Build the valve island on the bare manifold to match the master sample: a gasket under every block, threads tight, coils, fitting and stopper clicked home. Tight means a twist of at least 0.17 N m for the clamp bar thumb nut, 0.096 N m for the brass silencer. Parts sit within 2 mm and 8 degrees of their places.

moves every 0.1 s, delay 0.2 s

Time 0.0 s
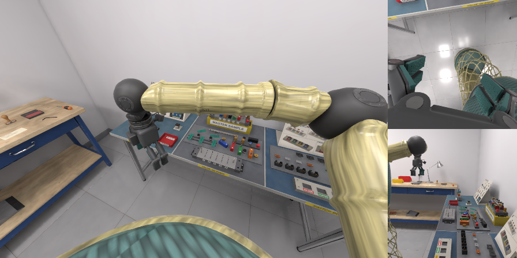C539 R461597327500600499569499427112e579542311 E547539

hold
B500500504
B500500514
B500500527
R498500500 B500500540
B500500552
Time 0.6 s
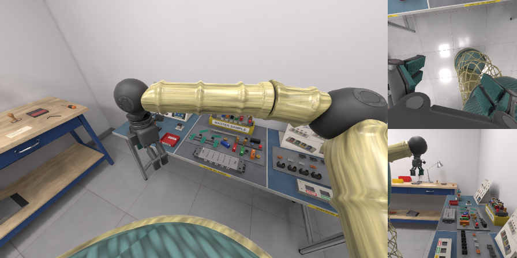C539 R461597327500600499569500427112e580542310 E547539

B500500562
B500500569
B500500574
B500500576
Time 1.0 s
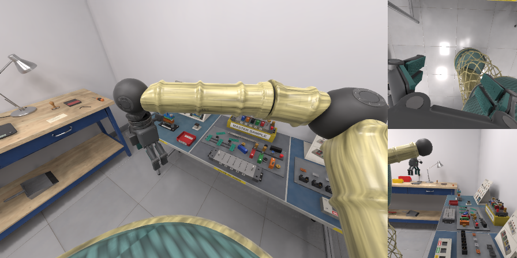C539 R460597327500600499569499427112e579542311 E547539

R499500500 B500500574
B500500571
B500500564
B500500555
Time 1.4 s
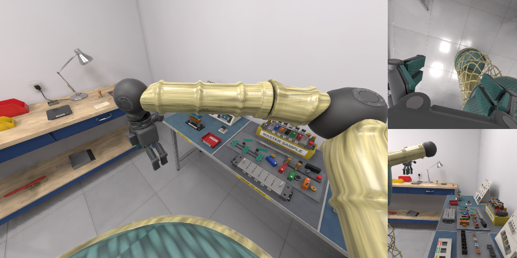C539 R460597327500600499569499427112e581542308 E547539

B500500544
R501500499 B500500532
B500500518
R501500500
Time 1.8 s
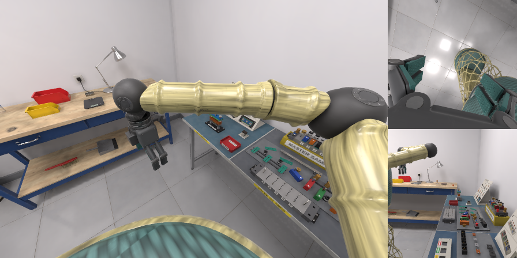C539 R460597327500600499569499427112e579541310 E547539

R502499500
hold
R500500500
hold
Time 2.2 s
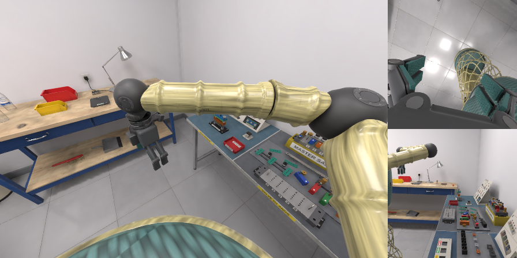C539 R461597327500600499569499427112e579542311 E547539

hold
hold
E499500
E485501
E459502
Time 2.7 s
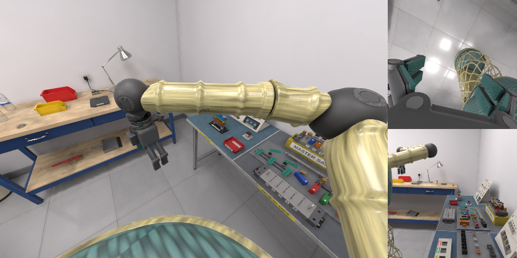C539 R461597327500600499569499427112e579542311 E547539

E425503
E393505
E371506
E362506
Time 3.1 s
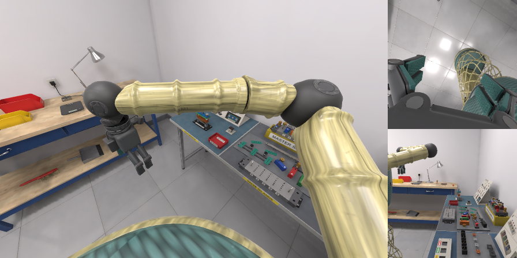C540 R442597317500600499581499442112e562541325 E536540

E367506
E386505
E418504
hold
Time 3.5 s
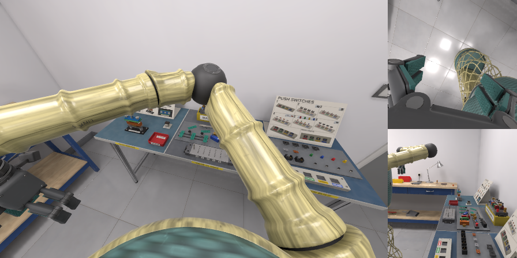C541 R404596273501600500600499496112e500541344 E503541

hold
hold
hold
hold
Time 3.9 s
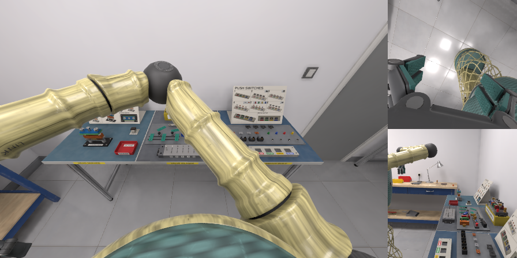C542 R397596252501600500599499517112e476541342 E491542

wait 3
R499501501
R497502502500501502500
R494503503500503503500
R491504505500504505500
R488505507499505506500
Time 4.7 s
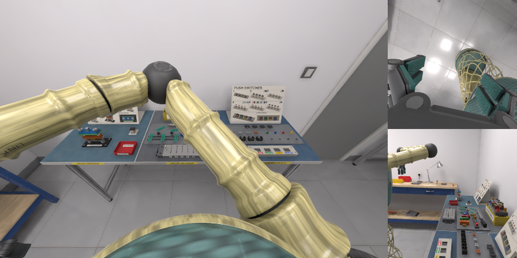C542 R396597252500600500599500517112e476541342 E490542

R486507509499506507500
R483508512499507509500
R480508513499507510500e508502507
R478508515498508512500e509502507
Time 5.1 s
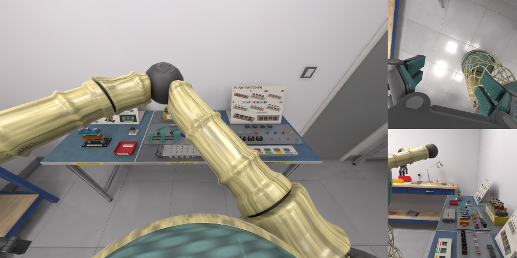C542 R391599255491600499599509509112e477542344 E490542

R477509517498509513500e510503508
R476509519498509514500e511504509
R474508520497508515500e512503509
R473507521497508516500e514505511
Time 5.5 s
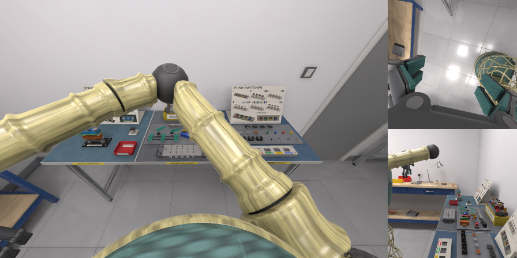C542 R381603262473596499596527495112e481543347 E490542

R474507523496508517500e515507512
R475506524495507518500e516508512
R476505524495506518500e517508513
R478504524495505519500e518508513
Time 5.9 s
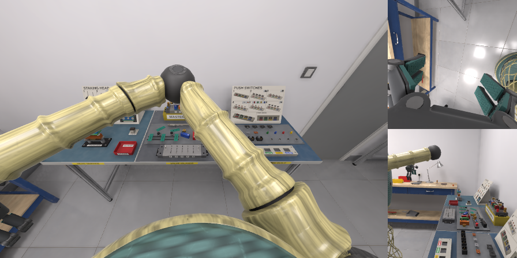C542 R369607271452587498586547482112e486546351 E490542

R480503523494503519500e519509513
R484504522493501518500e520510513
R488505519492500517500e520511513
R493506517492498517500e523511514
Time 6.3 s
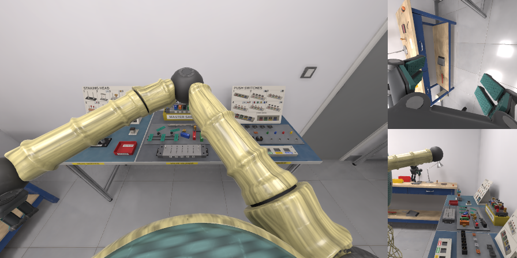C542 R360609281430572495570566472112e493549356 E490542

R498507514492495516500e523512513
R503508511492493514500e522512512
R506506508491491512500e523511512
R506498505491489511500e520507509
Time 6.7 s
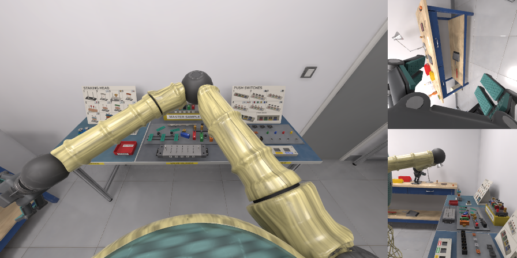C542 R357611288416552485554577466112e501553361 E490542

R503485506491488511500e519501507
R500472507492487511500e517494505
R499462507493486510500
R500457507495485508500
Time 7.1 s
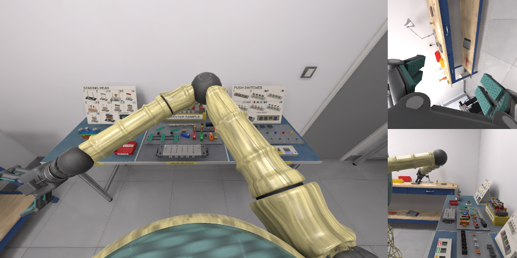C542 R359608291413535466546580463112e510555365 E490542

R503457509496485506500e510487500
R508461510497485504500e510488500
R513467512499484501500e513489501
R516473517502485499500e513490501
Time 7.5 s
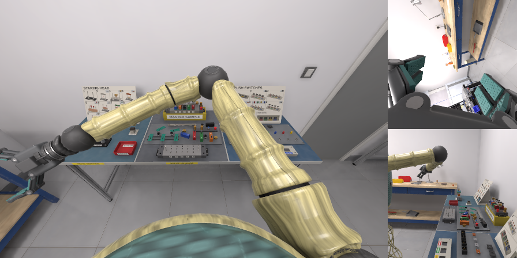C542 R359593294418523448545583466112e515550366 E490542

R519483526506486498500e515493502
R522495540510488497500e518495503
R524508555515491497500e521500505
R526518565518494497500e522504506
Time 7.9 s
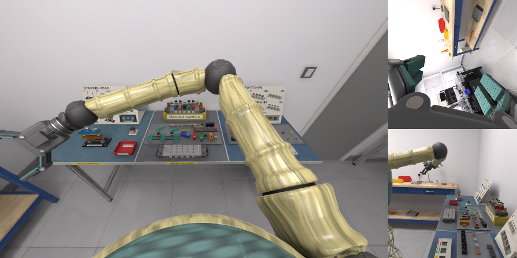C542 R367582304433528431553583482112e521545366 E490542

R527525571519496496500e524506506
R529528572519497495500e522505505
R532529574519498493500e522506505
R536529575518500491500e523504504
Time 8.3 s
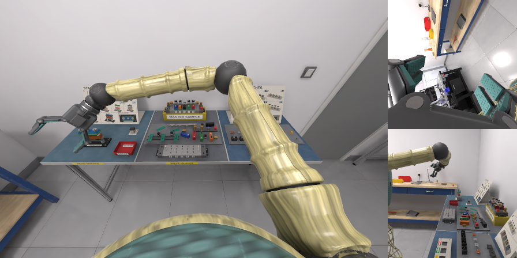C542 R379590331441548436557582508112e531547369 E490542

R539528574517501489500e521504503
R542527574517502488500e520504503
R544525571516502487500e519503502
R546523569515503487500e519501501
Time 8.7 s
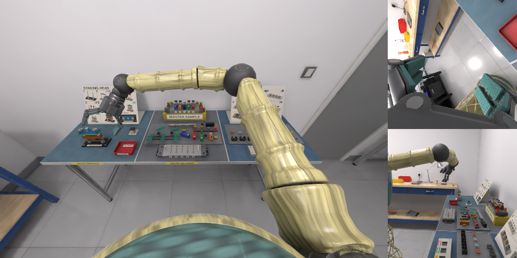C542 R395603363449570450567568528112e541550371 E490542

R547521566514504487500e517502501
R548518562513504487500e516503501
R549516558512505486500e515503501
R548514554511505487500e514503501
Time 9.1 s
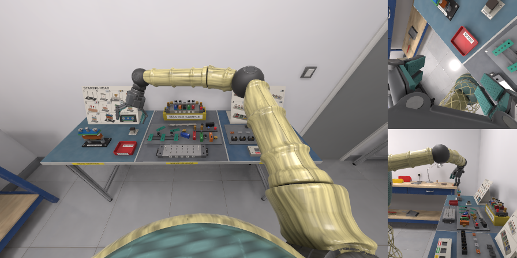C542 R412612389460585467578551536112e549552372 E490542

R547512550510505487500e513502500
R545510544509505488500e512502500
R542507539508505489500e511502500
R540505534507505490500e511502500
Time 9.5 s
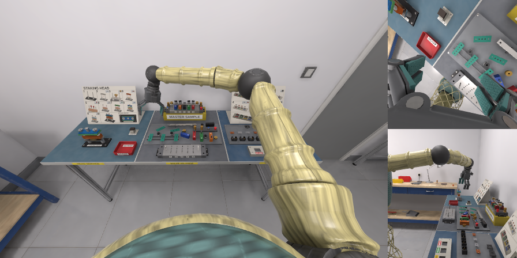C542 R433619413476596483588529537112e556554372 E490542

R536504529506504491500e509502500
R532503526505504491500e507500499
R526502521504504493500e505501500
R521501517504503494500e504501500
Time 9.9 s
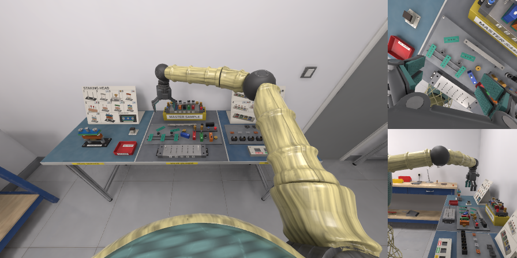C542 R453622429491599495594510532112e561556372 E490542

R517501512503502495500e503501500
R512500508e502501500
R506499505501501498500e500500500
hold
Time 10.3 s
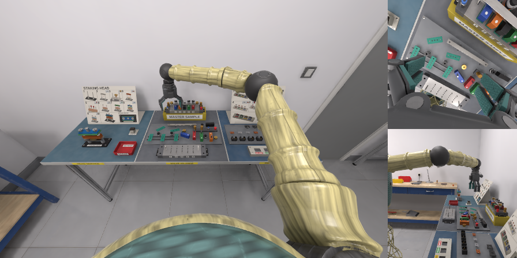C542 R462622436499600499596501528112e563556372 E490542

hold
R500500499
hold
R500501500
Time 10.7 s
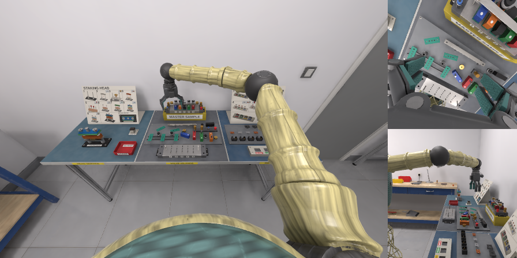C542 R463622437500600500596500527112e564556372 E490542

R498511500
R497524500500499501470
R497541501e498521504
R497553502500499500500e496528504
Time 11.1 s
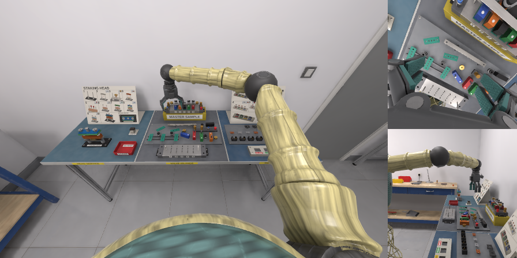C542 R462625437500600500596500527112e563557372 E490542

R496559501e494531504
R496556501e494530503
R498545500e495523502
R499532499e497515501
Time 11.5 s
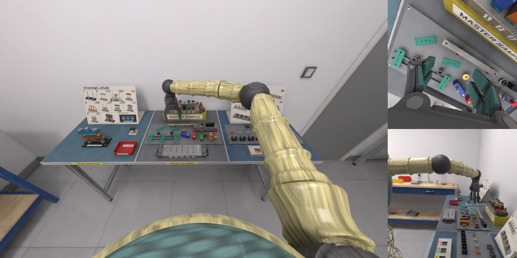C542 R461648437500600499596500528082e561568374 E490542

R500516500e500508500
hold
hold
R500499500
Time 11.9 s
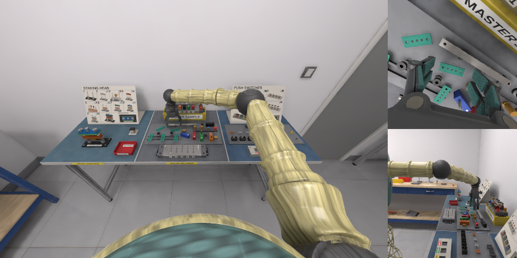C542 R461660438500600500596500528082e560575374 E490542

R500501499
R502507496
R503513492500499499500
R503520493
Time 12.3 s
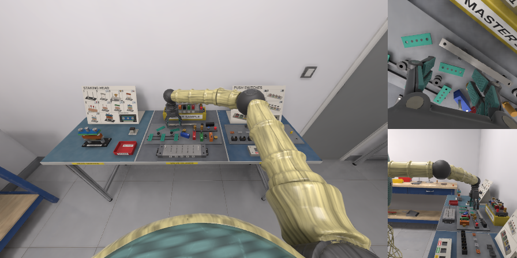C542 R461660437500600500596500528082e560575374 E490542

R501523497e501514500
R500521500
R500515500
R500507500
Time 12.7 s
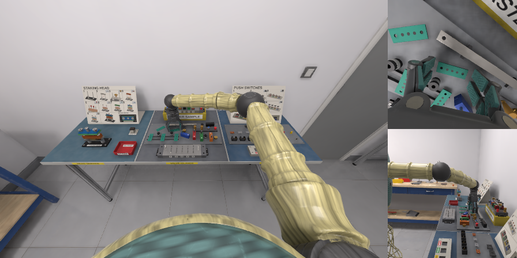C542 R462668435500600500596500529082e561579374 E490542

hold
hold
R499501500501500500486
hold
